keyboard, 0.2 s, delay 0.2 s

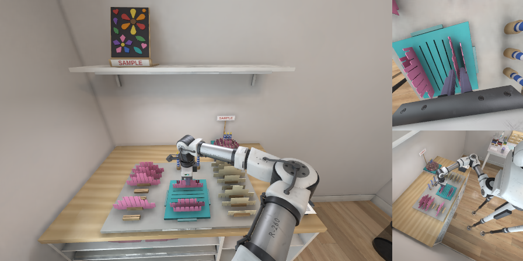R -41 541 447, 0 100 0, -2 0 100, 12. Base. Camera 619, 0 49 87, 100 0 0

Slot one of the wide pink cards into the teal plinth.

> a17 r21 w2
